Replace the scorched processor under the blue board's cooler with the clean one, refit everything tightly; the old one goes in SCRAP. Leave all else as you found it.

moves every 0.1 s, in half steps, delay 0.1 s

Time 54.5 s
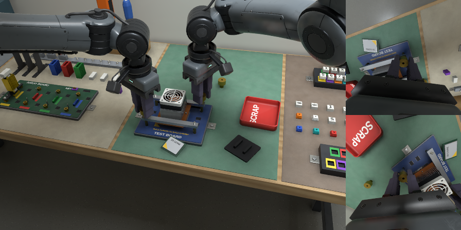C542 R512637416500600500445500416024e559552356 L473637405500600500416500554024e396555368

R497500502500394500500 L501500502502396499500
R497500502500394500500 L501500502502398499500
R497500502500394500500 L501500502502398499500
R497500502500396500500 L500500503502396499500
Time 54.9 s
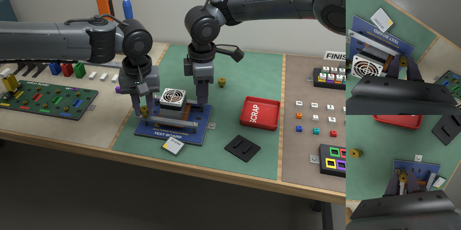C542 R512637416501600500522500402024e566546367 L473637405499600500402500478024e399555361

R497500502498396501500 L500500503502396499500
R496500501498394501500 L500500503502396499500
R497500500500394500500 L500500503502396499500e525500474
R497500500500394500500 L500500503502396499500
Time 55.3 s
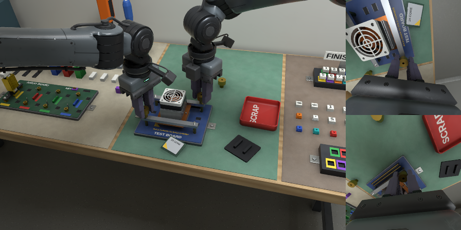C542 R512637417500600500586500448024e570540376 L473637405499600500448500415024e404555355

R497500500500396500500 L500500503502396499500
R497500500500396500500 L500500503502396499500e540498470
R497500500500396500500 L500500503502396499500
R499500498500396500500 L500500503502396499500
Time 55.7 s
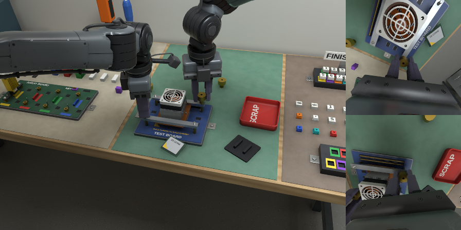C542 R512637417500600500597500525024e571533385 L473637405499600500525500403024e413555349

R500500500500394500500 L500500503502396499500e560490463
R500500500500402500512 L498500501502402499512
R500500500500440500500 L498500501502440499500
L500500500502480499500
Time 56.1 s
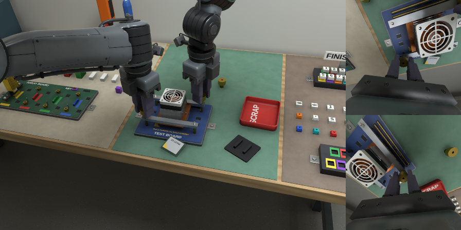C542 R512637417500600500561500579024e570527392 L473637405500600500579500439029e425552343

R500500500500498500500
hold
hold
L500500500
hold
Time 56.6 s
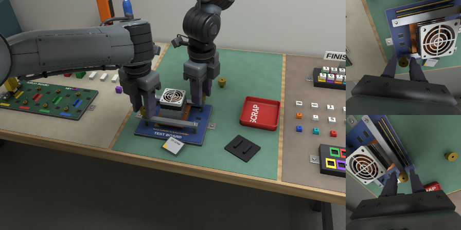C542 R512637417500600500560500580036e570527392 L473637405500600500580500440036e426552342

hold
R500500500500546500500 L501500502500546500500e463510520
R500500500500592500500 L501500502500594500500
R498500501500608500500 L496500501501610502500
R500500500500610500500 L500500497500610500500
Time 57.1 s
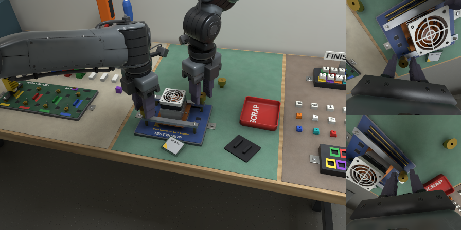C542 R511637417500600500589500546036e571532386 L473637405500600500546500411036e415554348

R503500500500610500500 L500500500500610500500
R502500499499610498500 L500500500500610500500
R500500500500610500500 L500500500500608500500
R498502501500610500500 L500500500499608498500e465500526
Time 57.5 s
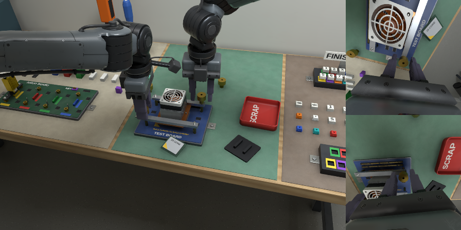C542 R512637417500600500593500464036e570539377 L473637405500600501464501407036e405555354

R500502500500608500500 L502500499497608500500
R498500501500608500500 L498500501498608501500
R500500500500610500500 L502500499500608500500
R500500500502610499500 L502500499499608498500
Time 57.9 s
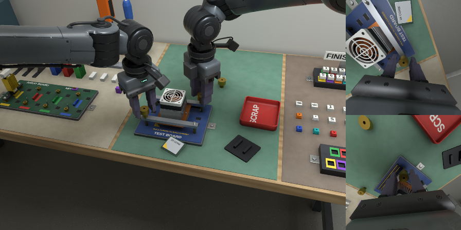C542 R512637417500600500536500407036e567545368 L473637405499600501407500464036e399555361

R499500498500610497500 L500500500499608498500
R500500500500610500500 L500500500500610500500
R498500501500608500500 L500500500500610500500
R500500500500608500500 L500500500498608501500
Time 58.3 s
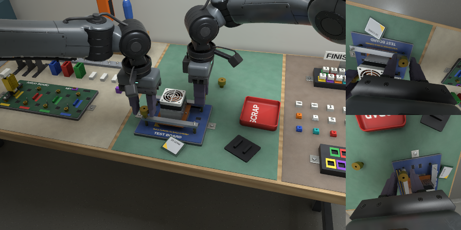C542 R512637417500600500455500411036e560551357 L473637405500600501411500546036e396555368

R500500500500610500500 L500500500498608501500e498498551
R502500499502608499500 L500500500500608500500
R498500501502608499500 L501500502500608500500
R500500500500608500500 L500502500498608501500
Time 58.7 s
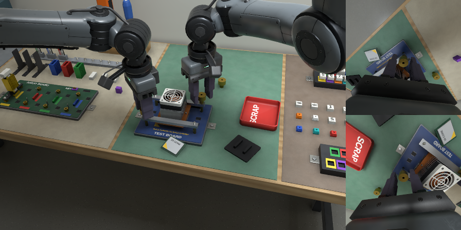C542 R512637417500600500403500474036e551556346 L473637405500600501474499597036e395554381

R500500500500608500500 L500500500498608501500
R500500500502608499500 L500500500500608500500
R500500500502608499500 L502500499500608500500
R500500500502608499500 L500500500498608501500
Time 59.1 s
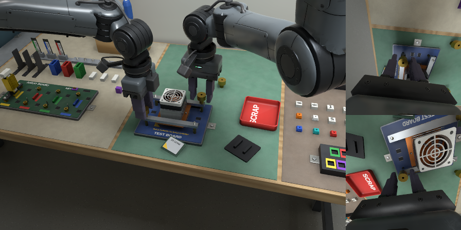C542 R512637416500600500416500554036e543557337 L473637405500600501555499584036e396551396

R501500502500608500500 L501500502498608501500
R500500500500608500500 L500500500500608500500
R498500501502610499500 L500500500500610500500
R498500501502608499500 L500500500498610501500
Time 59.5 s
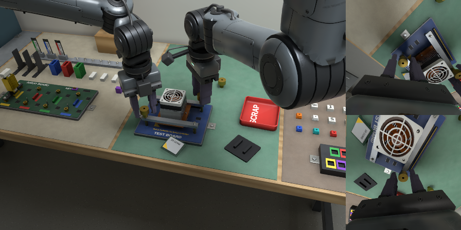C542 R512637416500600499484500599036e537557333 L473637405500600501599500516036e399545411

R501498502500608500500 L500500500498608501500
R502500499499602498500e480500500 L500500500500600500500
R500500500500562497500 L500500500500562500500
R501500502502520499500 L502498499500522500500
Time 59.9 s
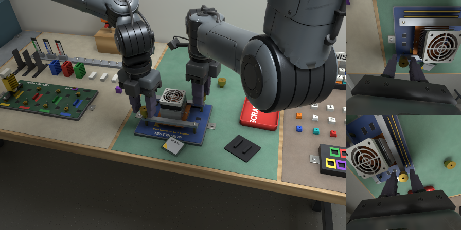C542 R512637416500600499557501582036e532557332 L473637405500600501582501443036e403540420

hold
R499500498500498500465 L500500500500498500465
hold
hold
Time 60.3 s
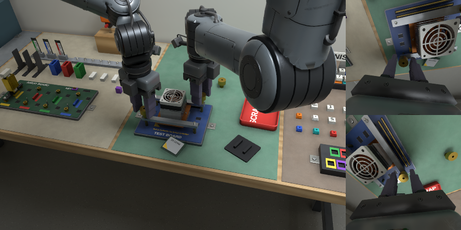C542 R512637416500600500560500580036e532557332 L473637405500600501580501440036e403540420

R500500500500500500500
hold
hold
hold
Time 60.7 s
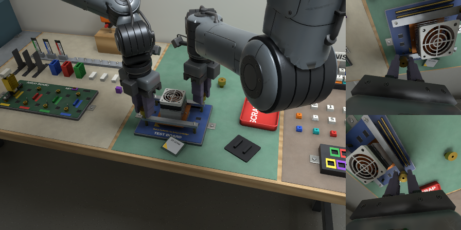C542 R512637416500600500560500580024e532557332 L473637405500600501580500440024e403540420

hold
R500500500500454500500 L500500500500456500500
R500500500500408500500 L500500500500410500500
R500500500500394500500 L500500500499392498500
R500500500500392500500 L502500499499392498500
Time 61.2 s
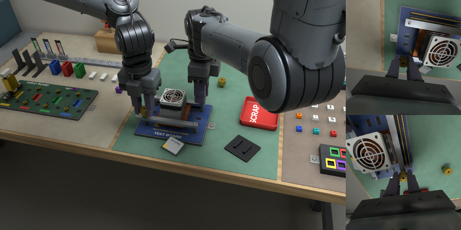C542 R512637416500600500510500599024e536558332 L473637405500600500599500490024e400544413

R500500500500392500500 L502500499500392500500
R500500500500392500500 L502500499500392500500
R498500501500392500500e531498525 L502500499500392497500
R498500501500392500500 L502500499502392499500
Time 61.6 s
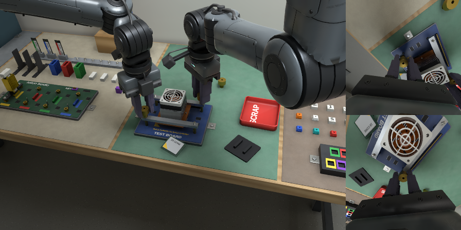C542 R512637416500600500434500575024e542557336 L473637405500600500575500566024e397550400

R498500501500392500500 L502500499502392499500
R498500501500392500500 L503500500502392499500
R498500501500392500500 L503500500500392497500
R498500501500394500500 L503500500500392497500
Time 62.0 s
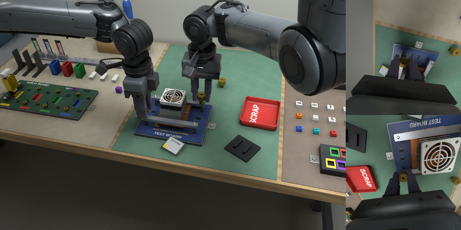C542 R512637416500600500400500502024e548556342 L473637405500600500503500600024e395554384

R498500501500394500500e544488552 L503500500502390499500
R498500501500392500500 L503500500502390499500
R498500501500392500500 L503500500502392499500
R498500501500392500500 L501500502502392499500
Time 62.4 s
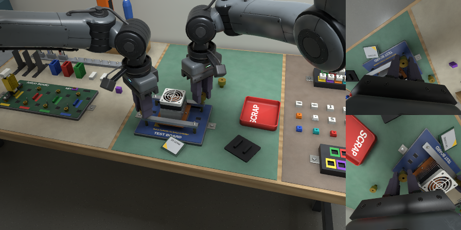C542 R512637416500600499431500428024e557553354 L473637405500600500428499570024e396555371

R498500501500394500500 L501500502502392499500
R498500501500394500500 L501500502502392499500
R498500501500392500500 L501500502500392497500
R498500501500392500500 L501500502500392497500
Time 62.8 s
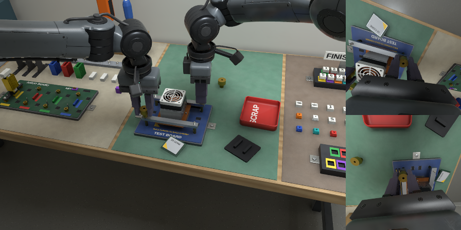C542 R512637416501600500506500400024e565547365 L473637404500600500400500494024e398555362

R498500501500392500500 L500500503500392500500
R498500501500392500500 L500500503500394500500
R498500501498394501500 L500500503502394499500
R498500501498394501500 L500500503502392499500e525498474
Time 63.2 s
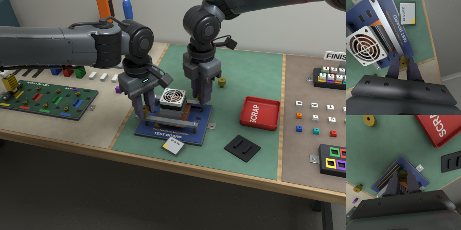C542 R512637416500600500577500436024e569541375 L473637405499600500436500423024e403555356

R498500501500392500500 L500500503502392499500
R498500501500392500500 L498500501502394499500
R498500501500392500500 L498500501502394499500e540498470
R498500501500392500500 L498500501502392499500
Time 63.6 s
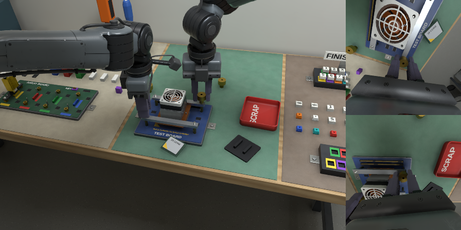C542 R512637417500600500599500514024e571534384 L473637405500600500513500401024e411555350

R498500501500394500500 L500500500502392499500
R500500500500400500500 L500500500500402500500e555492474
R500496500498438501500 L500496500500440500500
R500492500 L500494500501480502500
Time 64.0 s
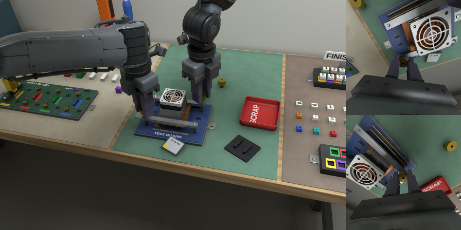C542 R512636416500600500569500572024e571528391 L473636405501600500573500431024e422553344

R498494501500498500500 L500494500
hold
hold
hold
R500494500 L500494500
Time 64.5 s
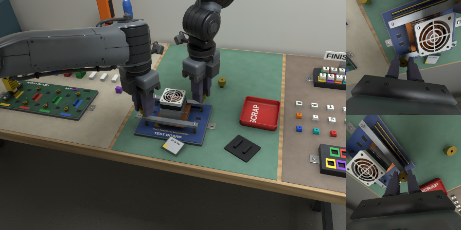C542 R512636417500600500568500573024e571528391 L473636405500600501573501432024e421553344

R501486502500502500500 L500488503500504500500
R510486507500514500500 L501486519500524500500
R520488517500530500500 L504486542498548501500
R537496530500548500500 L505492571498576501500
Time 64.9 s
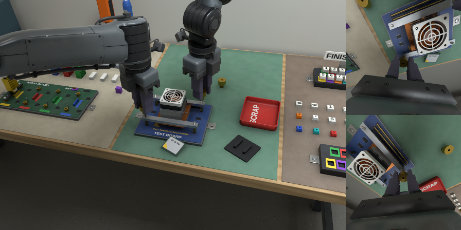C542 R513633418500600500574500568024e573527390 L473633408500600501564501423024e418555351

R552502543500560500500 L506500592499596498500
R559510549500566500500 L508506601499606498500
R561516552500566500500 L509510600499608498500
R561520552500566500500 L508514601500608500500
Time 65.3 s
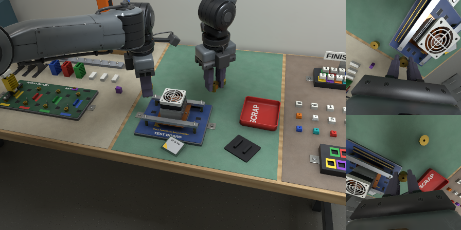C542 R525634427500600499596500528024e576528387 L475634428499600500496500400024e420557365

R563522551502566499500 L508518601502608499500
R557526547502566499500 L507524600500608497500
R552530543502564499500 L506530592499604498500
R539530533500552500500 L507536570500584500500e512486586
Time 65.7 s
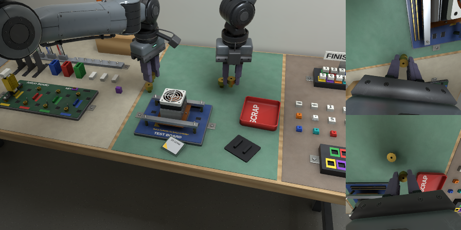C542 R538640438500600500597500478024e573530387 L476639450500600500424500435024e426556382

R524530519500536500500 L503536545500560500500
R510526507500518500500 L499532518500532500500
R504520502502506499500 L500522503
R501514502 L502514499
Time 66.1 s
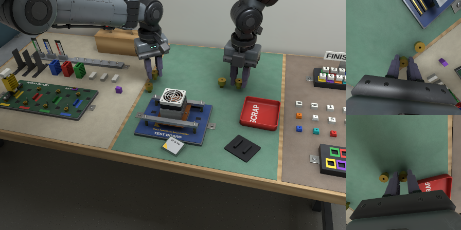C542 R542646442500600500590500456024e568532388 L477646458500600500405500469024e427554393

R499510498500500500515 L500510500500500500515
hold
hold
R500500500
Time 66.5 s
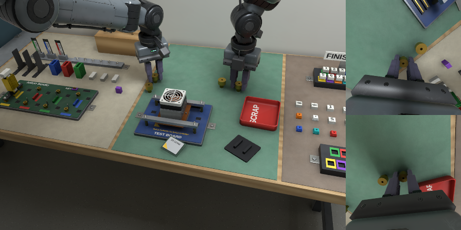C542 R542648442500600500589500455024e567532388 L477648458500600500405500469024e428554393

L500500500
hold
hold
hold
R500494500 L500494500
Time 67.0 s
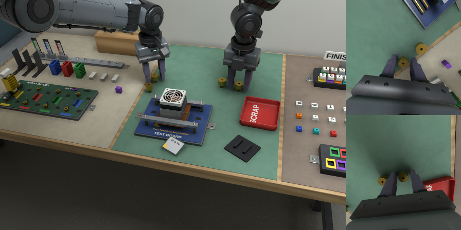C542 R542648442500600500589500455039e567532388 L477648458500600500405500469039e428554393

R500488500 L500488500
R501480502 L500480500
R499474498499502498490 L499474498500502500490
R489474486500512500500 L500474493500520500500
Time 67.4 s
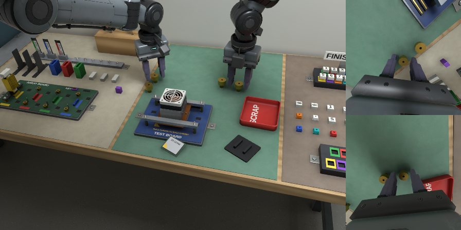C542 R542644442500600500589500455039e570531387 L477644458500600500405500469039e426555391

R474478472500526500500 L502476486500542500500
R461480451500542500500 L506478471500566500500
R446482438500554500500 L506478458500584500500
R440486430500560500500 L506480448498592501500
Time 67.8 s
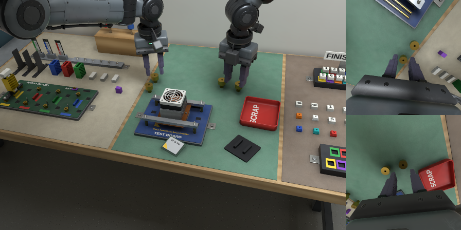C542 R536639434500600500576500435029e575535379 L478639454500600501400500507029e421556389

R439486428500560500500 L507484442498594501500
R438488429500560500500 L510488443499594498500
R439492428498562501500 L509492441499594498500
R439492428498562501500 L508494440498594501500e477496509
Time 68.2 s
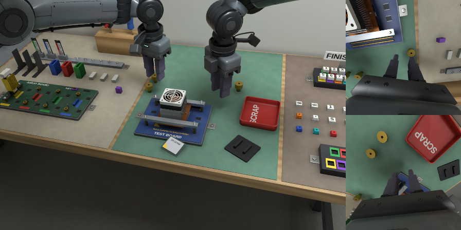C542 R522636418500600500539500408029e573542367 L480635441500600501430500572029e415556387

R440494430500560500500 L509496441498594501500e480494520
R439498431500560500500 L510500450500594500500
R440500432500558500500 L507504455498590501500
R453504447500548500500 L505508469498572501500
